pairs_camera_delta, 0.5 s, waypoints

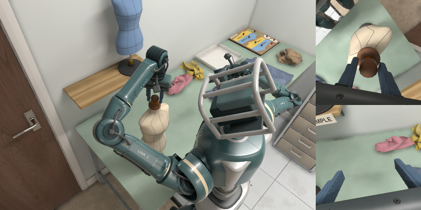R 295 -159 1299, -62 7 78, 63 -55 55, 100. L -12 -25 957, -4 68 73, -98 -18 11, 39. Base. Camera 1201, 4 -68 -74

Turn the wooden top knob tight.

R: position x=+0 y=+0 z=+0 | L: position x=+0 y=+0 z=-1 rotation rx=+1.5 ry=-27.5 rz=-29.9 | base forward=+0 left=+0 turn_left=+0.0
